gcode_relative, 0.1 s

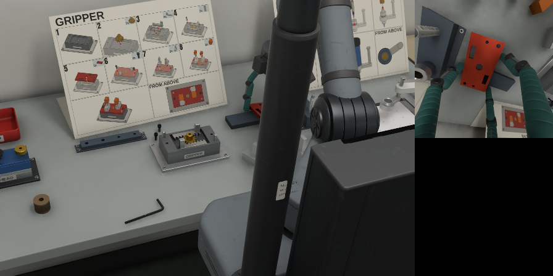R 552 -160 19, 0 11 -99, -94 34 4, 98. Base. Camera -575 488 951, 72 -31 -62, -36 -93 5

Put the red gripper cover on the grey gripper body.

G91 G1 X-2.3 Y6.9 Z12.1 A0.0 B-0.7 C2.0 S88.9
